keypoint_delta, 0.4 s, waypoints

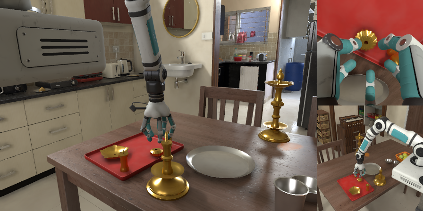R -11 345 850, 2 100 4, 89 -3 45, 56, tips 0 -36 147, 34 -11 146, 21 29 146, -21 30 146, -34 -11 146. Base. Camera 430, -1 25 97, 100 3 0

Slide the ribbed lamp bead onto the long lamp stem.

R493562499491498488498503496t500500500i499500500m500500500r500500500l500500500 B500500500
